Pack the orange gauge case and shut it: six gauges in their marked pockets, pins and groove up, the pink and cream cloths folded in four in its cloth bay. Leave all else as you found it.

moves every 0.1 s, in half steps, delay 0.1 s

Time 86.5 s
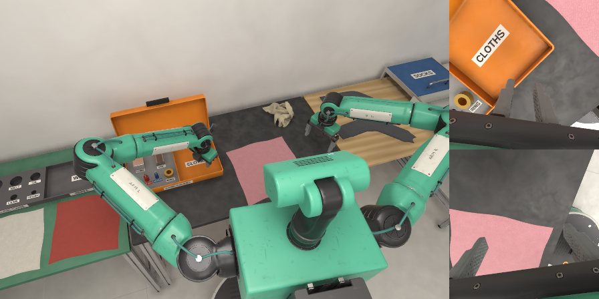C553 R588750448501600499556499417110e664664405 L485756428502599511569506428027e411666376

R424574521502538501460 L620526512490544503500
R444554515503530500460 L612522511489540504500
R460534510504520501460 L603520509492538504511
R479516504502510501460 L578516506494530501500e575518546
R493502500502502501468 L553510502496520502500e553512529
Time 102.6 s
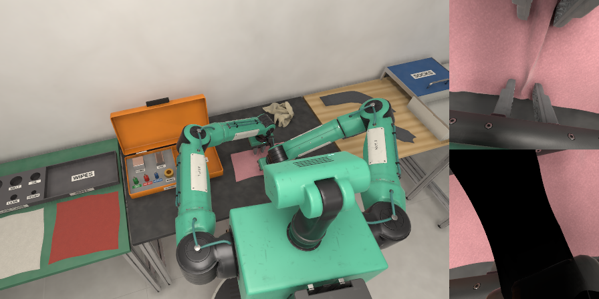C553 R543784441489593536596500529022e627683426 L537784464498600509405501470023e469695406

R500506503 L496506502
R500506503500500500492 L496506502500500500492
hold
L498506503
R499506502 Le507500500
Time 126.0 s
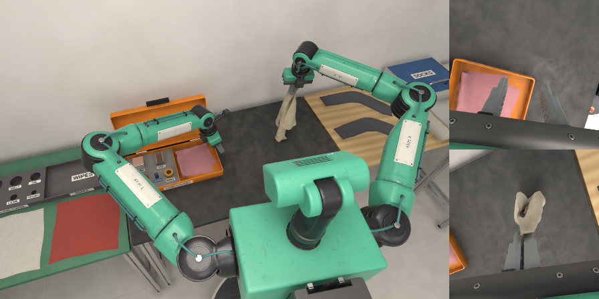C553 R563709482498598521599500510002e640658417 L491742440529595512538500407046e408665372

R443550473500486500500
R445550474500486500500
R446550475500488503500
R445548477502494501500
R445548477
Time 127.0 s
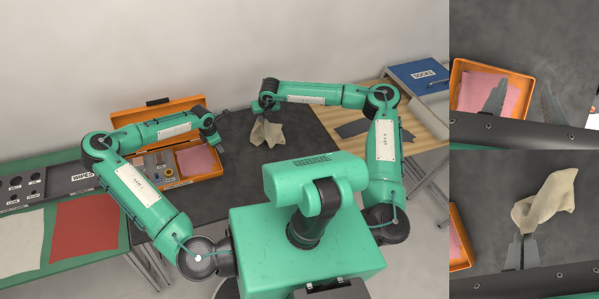C553 R533738468496598521598500520002e622667425 L490742440529595512538500407046e408665372

R509554442
R525554436502500501500
R531552435
R533548435
R535546436500500500500
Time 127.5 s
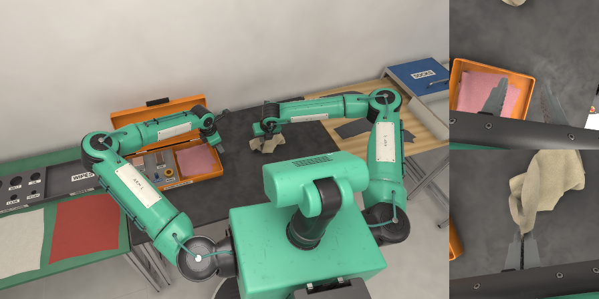C553 R539753452495597523598500521002e629671424 L491742439529595512538500407046e408665372

R536544435502500501500
R537544433e528512493
R540540433e528514493
R541540431501500498500
R542538434
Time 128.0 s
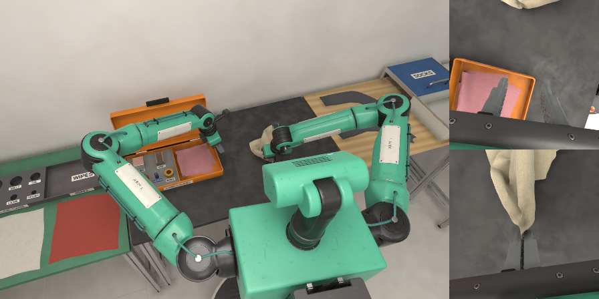C553 R550766432495597524598500521002e638676422 L491742439529595512538500407046e408665372

R543540432
R542538434502500501500
R542538434
R535532443
R527524457
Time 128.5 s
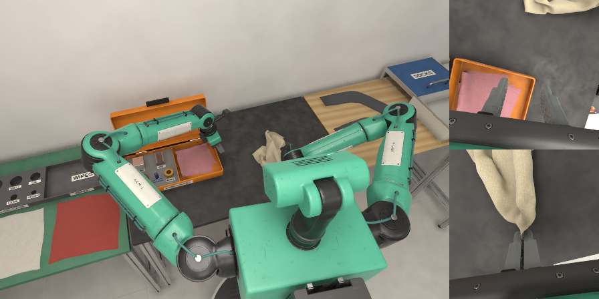C553 R560776416494597525598500521002e645684420 L491742439529595512538500407046e408665372

R514512478e501504498
Re497498500
hold
hold
hold
L519508502500522507500
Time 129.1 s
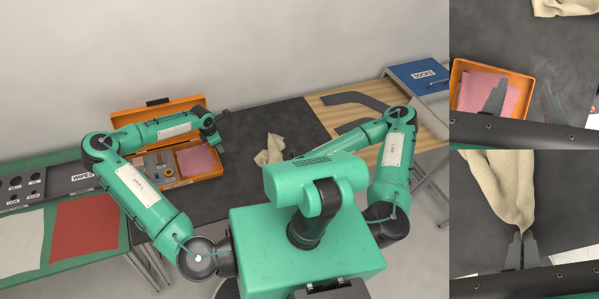C553 R561777414495597525598500521002e646684420 L491742440529595512538500407046e408665372

L535518506502544514500
L544524508502554517500e555506553
L544524508502556517500e558508553
L542522507502556517500e557512550
L541522508502556517500e561510548
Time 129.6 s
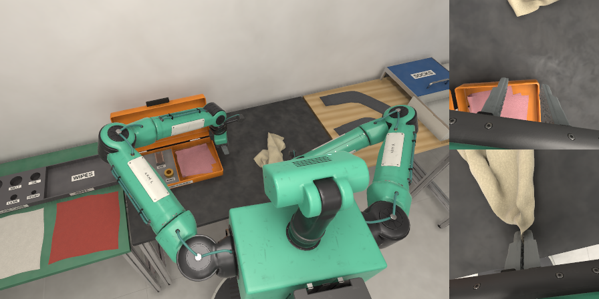C553 R562777414495597525598500521002e646684420 L500748442519598503496504400046e421667385

L541522508504556518500e565510546
L543522509504556518500e563512542
L540522510502556517500e566510539
R500498497 L540522510501556516500
L544522511503556510500
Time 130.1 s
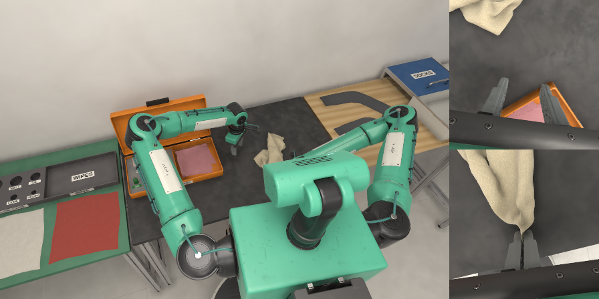C553 R562777414495597525598500521002e646684420 L512755445503600499444501417046e439669396

L546522512502558504500
L544522511500558500500e543528522
L546522509501558498500e544526521
L547524510501558498500e541530518
L549524511500558500500e548532519
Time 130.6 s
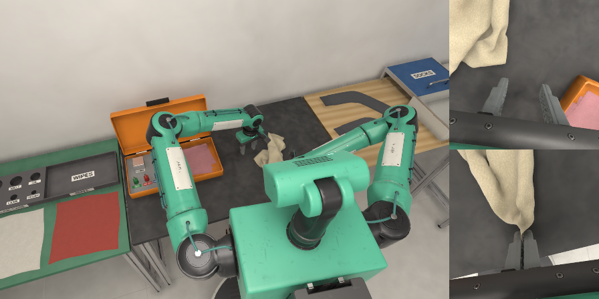C553 R562777414494597525598500521002e646684420 L526762449500600500407500464046e451676402

L547524510500558500500e545534516
L546522509501558498500e542532514
L540520510501554498500e543528512
L536518509500546500500e538528509
L522510504500528500500e524520505
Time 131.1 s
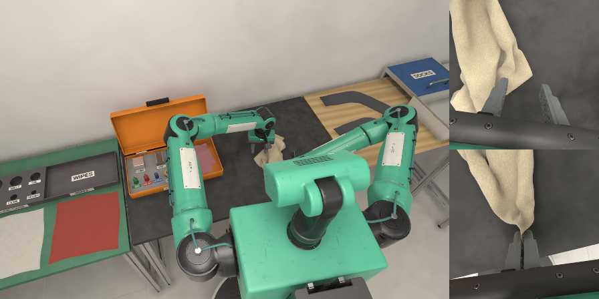C553 R562777414494597525598500521002e646685420 L538768452500600499401500515046e463684405

Le509504502
hold
hold
hold
hold
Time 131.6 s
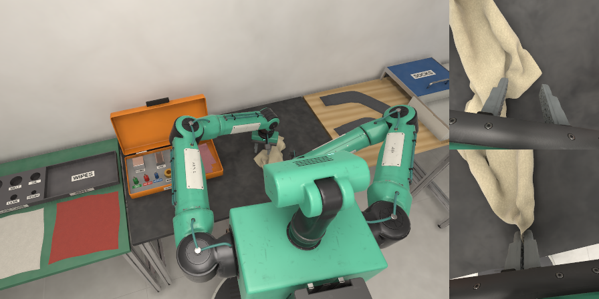C553 R562777414494597525598500521002e646684420 L539769452500600500402500519046e464684406

L497498498
L495498496
hold
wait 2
R522496491500510500500
R545494486497524500500
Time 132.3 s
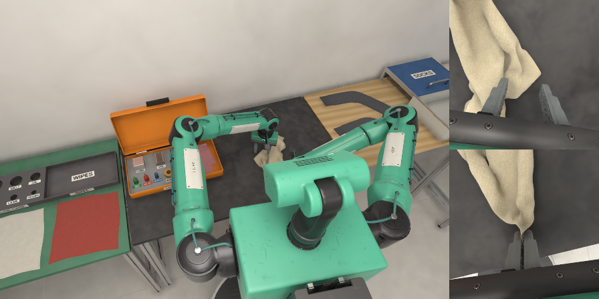C553 R562777414495597525598500520002e648685419 L539769452500600500402500519046e463684406

R557494487494530501500
R560496493494532501500
R561498498496532499500
R560500503494532498500
R561500505493532500500e557496457
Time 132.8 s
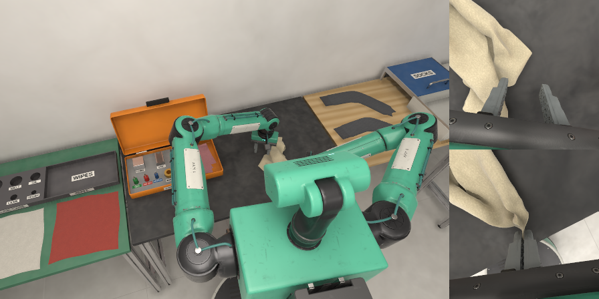C553 R579777412501598521600501491002e664686409 L539769452500600500402500519046e463684406

R560500507494532501500e552494457
R560500507494534501500
R560502507496532499500
R552502504496528499500
R542500504497524500500
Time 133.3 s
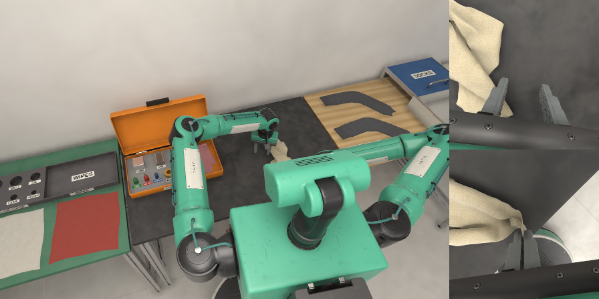C553 R597777415506599514591500459002e678686396 L539769452500600500402500519046e463684406

R523498502497514500500
hold
hold
R497498498501500498500
hold
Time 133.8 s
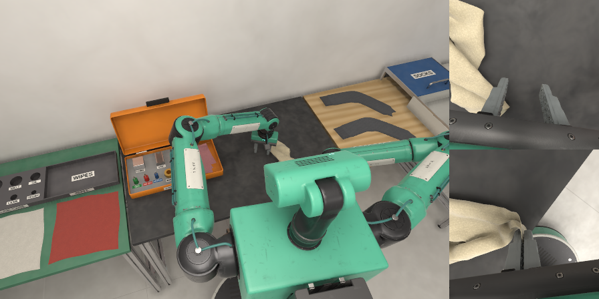C553 R600777415507599512589500454002e680686393 L538769452500600500402500519046e463684406

R500498497
hold
hold
hold
R496498499
hold
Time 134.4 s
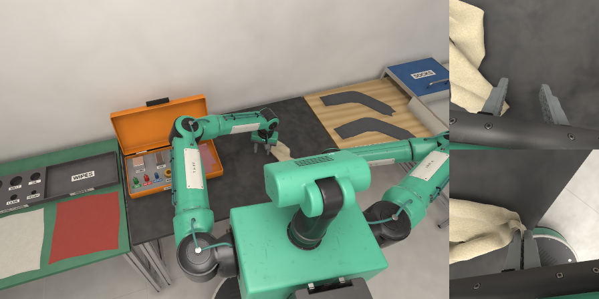C553 R600777415507599513589500454002e680686393 L539769452500600500402500519046e463684406

hold
hold
L514500481500480500500
L530500463501458498500
L539500454503450500500
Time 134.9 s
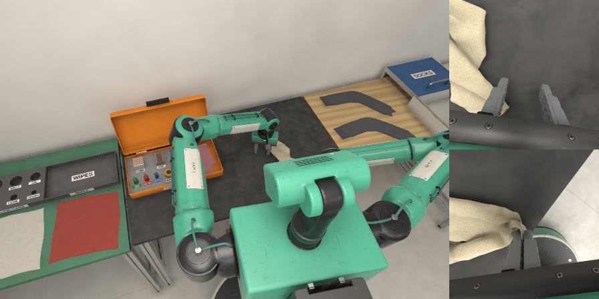C553 R599777415507599512589500454002e680686394 L541769450500600499400500508046e464683406

L540500453502448501500e526488502
L540502453500446500500e530488503
L539502454500446500500
L535500459500452500500
L529500464501460498500
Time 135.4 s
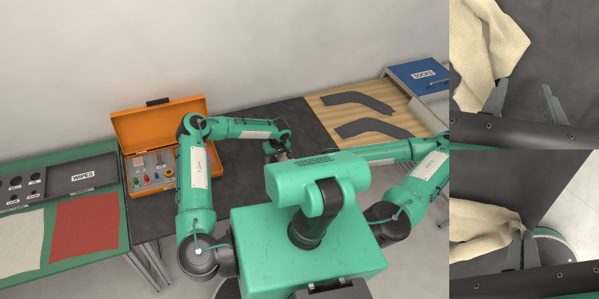C553 R600777415507599513589500454002e680686394 L553770436499600500410500456046e472681406

L516500479501476498500
L504498491
hold
hold
L500504503500516500494
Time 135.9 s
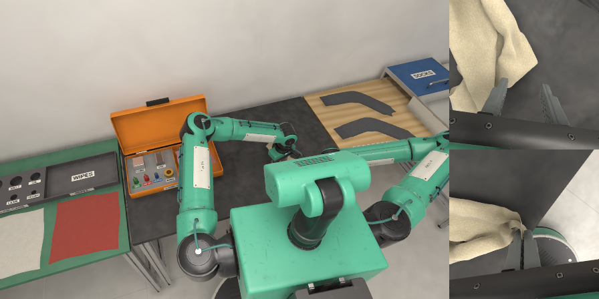C553 R599777415507599512589500454002e680686394 L555770434500600500416500447046e473680406

L502510504500532500500e509512502
L504514505500538500500e513516502
L502512507500536500500e509516502
L502512507500536500500
L502512507500538500500
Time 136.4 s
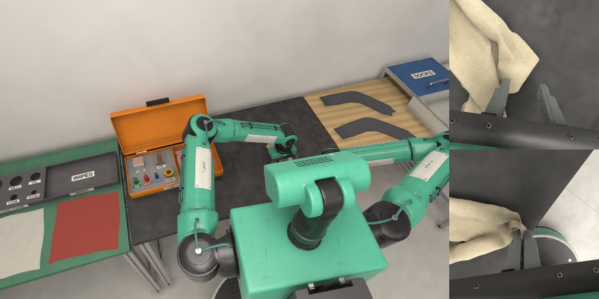C553 R600777415507599513589500454002e680686394 L557774436500600500403500477040e475684407

L502514504500536500500
L503514502500534500500
L503520502500522500500
L500526503500508500500
L500530500500502500500e510518500
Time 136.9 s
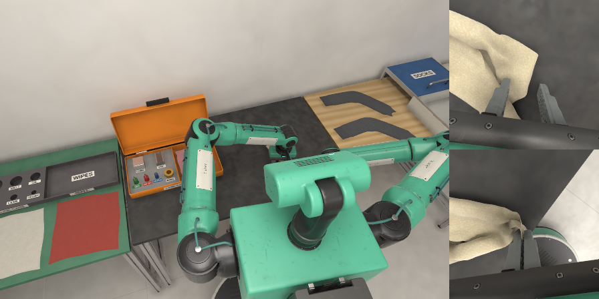C553 R600777415507599512589500454002e680686394 L557780438500600500400500501040e476689407

L498528499e510516500
L498516499e506510499
hold
L498498496
L498498496501500498486
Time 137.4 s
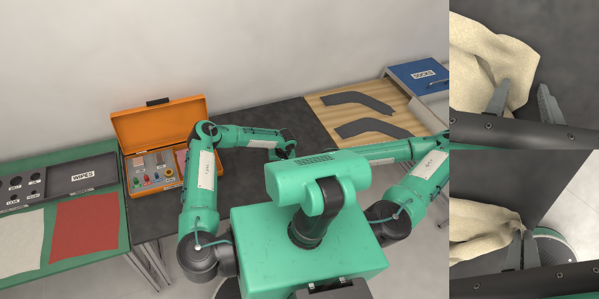C553 R600778415507599512589500454002e679686394 L557784438500600500400500501040e478691407

hold
L498498499500500500500
hold
hold
L500498497500500500487
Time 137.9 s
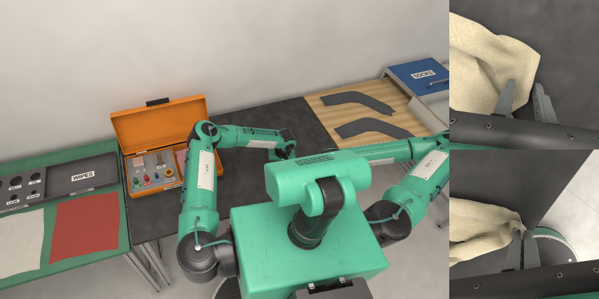C553 R600777415507599512589500454002e679686394 L557784438500600500400500501016e477691407

hold
hold
hold
L497498498500500500493
L497498498500500500493
L498498499500500500495
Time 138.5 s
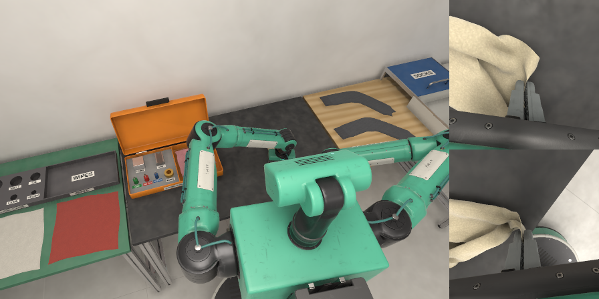C553 R600777415507599513589500454002e679686394 L557784438500600500400500501003e477691407

hold
hold
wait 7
R492470497499500502500 L489468492501492498500
R487440498 L480436487501484498500
R482422497497502500500 L472416484500478500500e464444495
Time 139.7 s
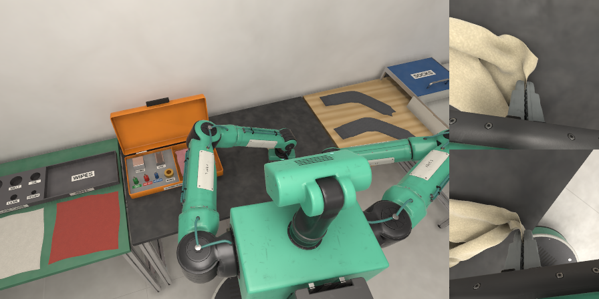C553 R599773415506599512589500454002e680683393 L556779437500600500400500497002e474687407

R478418496496500502500e496464499 L470410480499476502500e464436491
R478416499496500502500 L470406480500476500500e463440490
R478416499 L471408479500476500500e462444487
R474418501497502500500 L468410476500474500500e462444484
R472420504496502502500 L464412471500472500500e460442480
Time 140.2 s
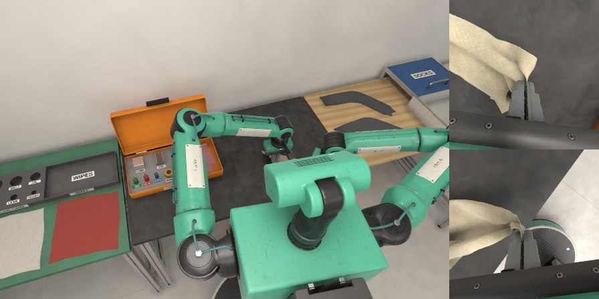C553 R592749416504599509588500453002e679673393 L548753431500600501404500473002e463669403

R470422507497502500500 L462414464500470500500e459444477
R467424511498504499500 L461418459497468500500e457446473
R466426512500506500500 L459418457497468500500e453448470
R465428514 L459420457500468500500e457450468
R463428513500504500500 L459420455500466500500e456446462
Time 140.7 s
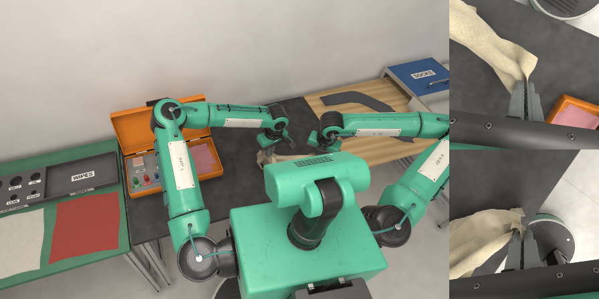C553 R585730419504600508587500450002e672663397 L538732422500600500414501448002e450653395

R463428513500506500500 L457422453500466500500
R465428514501506498500 L459424455499468502500
R465430514501504498500 L459424457497470500500
R471444509500504500500 L466438465498474499500e469464462
R478458506 L476456472500480500500
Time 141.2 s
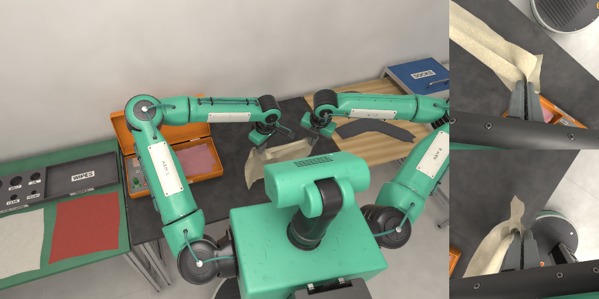C553 R575710423505600507584500446002e663653400 L527710410501600500435501424002e438641383

R490476503 L488476483
L495490494499498502500
L498498499
hold
hold
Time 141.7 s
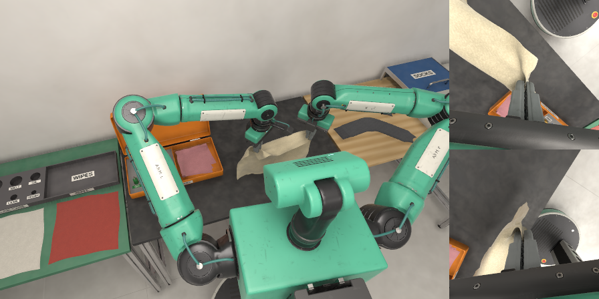C553 R573707424504600507584500446002e662652401 L525707408500600500439500421002e437639381

hold
hold
hold
hold
hold
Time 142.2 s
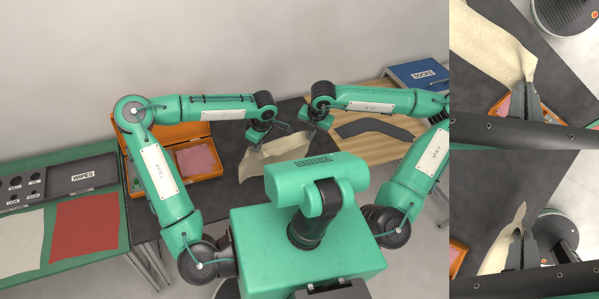C553 R573707424504600507584500446002e662652401 L525707408500600500439500421002e437639381

hold
hold
hold
R498498499
hold
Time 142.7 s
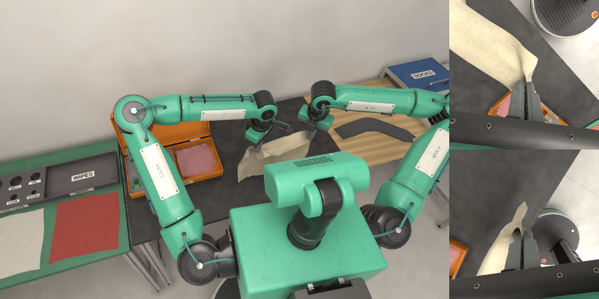C553 R573707424504600507584500446002e662652401 L525707408500600500439500421002e437639381

hold
hold
R513508472499514502500 L515508474500498500500
R529518447498528503500e535506473 L531516448500496500500
R541522431496534505500 L540520433500496500500
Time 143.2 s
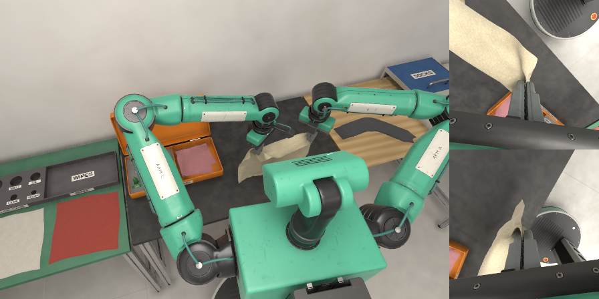C553 R576710418504600506578501438002e666653398 L528710403500600500440500420002e439638382

R542522427494536505500 L544522428500496500500e538484509
R539528427494540505500 L542528429500496500500e544484511
R537536433495540504500 L539536434500496500500e546492515
R528554449496538502500 L528554449498496499500e544506521
R517570468497538500500 L517570468498496499500e538518526
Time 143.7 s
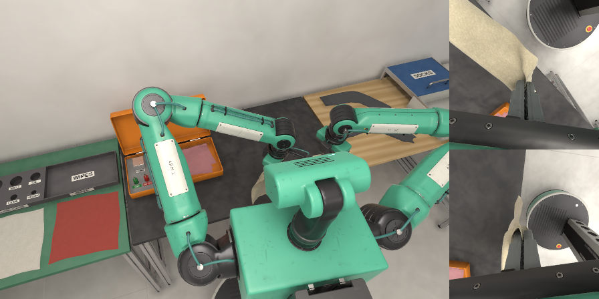C553 R587722400500600500549500413002e678660388 L540722385500600500443500418002e451635385

R507580488500540500500 L505580486500496500500e530530530
R498584503500540500500 L496584502500496500500e523538529
R493580520500540500500 L491582516500496500500e514542528
R488576533501540498500 L486578529500496500500e505544526
R485570546503540500500 L483572540500496500500e501544523
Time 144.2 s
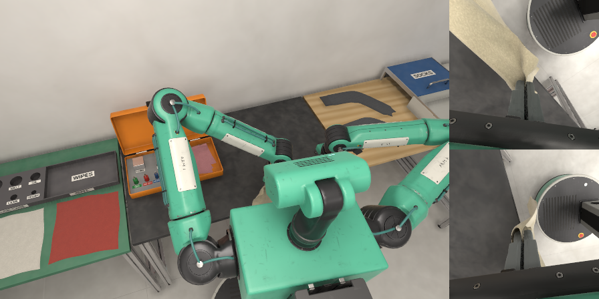C553 R586742403500600499517499401002e676667394 L540742388500600500446500416002e457644393

R483566552503540500500 L479568544500496500500
R483560560503540500500 L479562549502496501500
R481554566501538498500 L475556557500496503500
R480548574501538498500e460514540 L473550563499496502500e488540513
R478544581503538500500e456512539 L470546570500496503500e487536510
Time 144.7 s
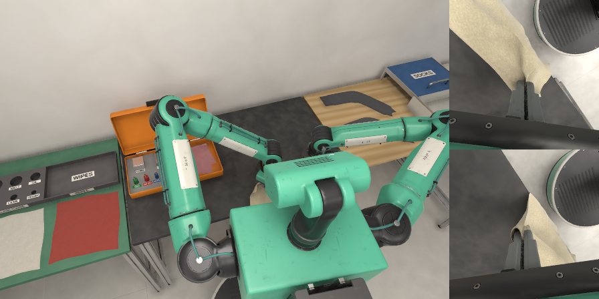C553 R581758420499600499481499402002e667673404 L535758403501600500450500414002e455656398

R476538587504536498500 L467540575500496503500e486538509
R476532589502536497500 L466536577500494503500e484538508
R478528591502536497500 L467532575500494503500e490534507
R478530593502538497500 L466532577500496503500e490538507
R479530592504536498500 L464532575500496503500e494540508
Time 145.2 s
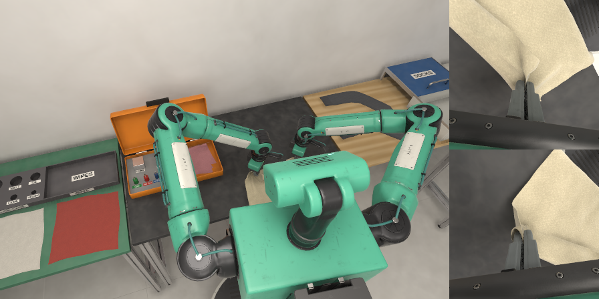C553 R573768443499600499451498413002e654677414 L529768425502600501454501411002e452666400

R479528589504536498500 L462532574499496504500e498540509
R485524581502532497500 L466528567499496504500e501536508
R488520573504530495500 L467524558499496504500e504532508
R490518567505528496500 L468522553e507530508
R490518567505526496500 L466522552498498506500
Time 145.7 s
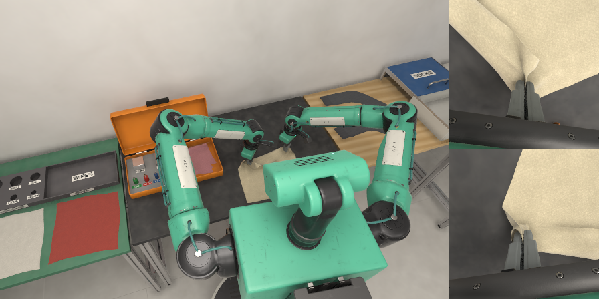C553 R566775463498600499430498429002e642682421 L524774444502600501457502410002e452674402

R492518568504526495500 L467522555496496505500
R494516568504528495500 L467522555498496503500
R493516567502528497500 L465520554499498504500
R493516567504526495500 L465520551498498506500e521532508
R497516560504524495500 L467518548498496506500e522528507
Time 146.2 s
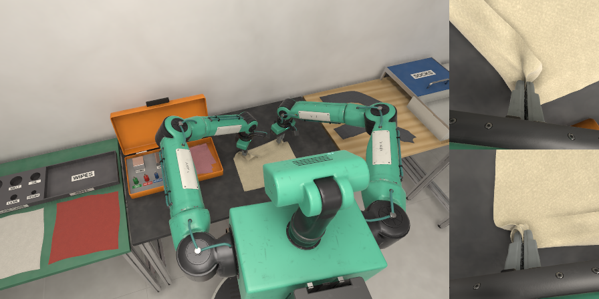C553 R561780479498600498416497446002e629689426 L519780460502600501460501408002e455683404

R502512551505520496500 L470516537e520530507
R507504535505514496500 L473510520e512520504
L479506502
hold
hold
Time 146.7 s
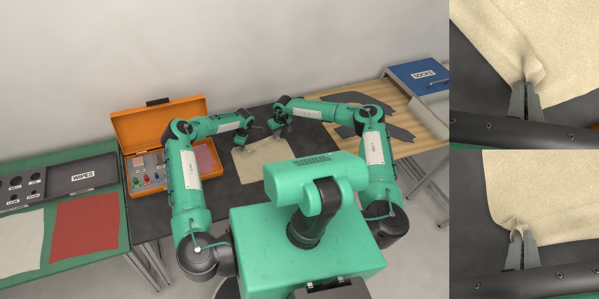C553 R559782485497600499412497453002e625691427 L517781467502600501461502408002e457686404

hold
R510500507502466494500 L485502496
R506498505502426494500 L488502496
R506498502501412496500 L488500496
R506498502501416496518 L490500497499500504518
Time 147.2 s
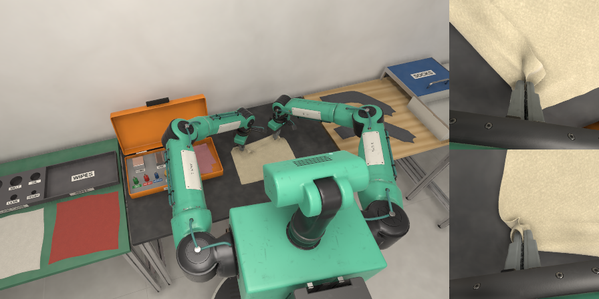C553 R559782485500600498447499415006e624692427 L517782467501600500461501408004e458686405

R504498501501446498500
hold
R498498499
hold
hold
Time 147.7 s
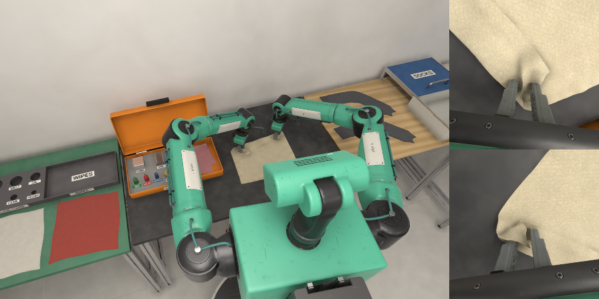C553 R560782486501600499461499408020e624693427 L516782467500600500461500408020e458686405

hold
hold
R500468497500478500500e497482500 L500466497500502500500
R501440496500456500500 L499436492500504500500
R507430480500448500500 L499428467501506498500
R514442461500444500500 L503438435498506499526
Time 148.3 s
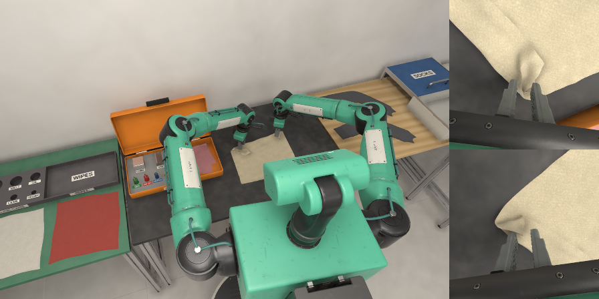C553 R561771483501600499492499400020e627687427 L516770462500600500458500409021e455679403

R525458446500442500500 L506454405498508499500e460448480
R531474435500442500500 L510472383500508500500e462446477
R532482429500442500500 L510492376500508500500e467464481
R533486425499442502526 L510504383498508499500e474478485
R533492425499442502500 L506510408498506499500e486488492
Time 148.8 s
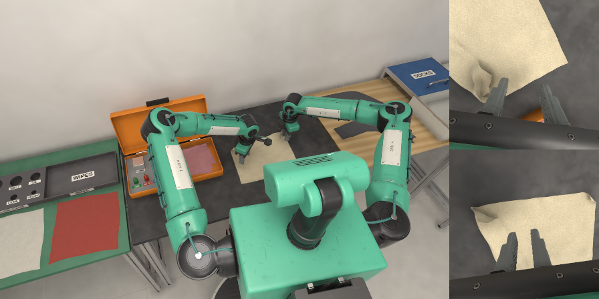C553 R569765465500600501546500411032e644681420 L519766432501600501452501413046e445666398

R532500427497442500500 L504510438
R534506428498442499500 L502506467497502500500
R532510429500444500500e541500475
R528508436500450500500
R523506449498462499500 L497498498
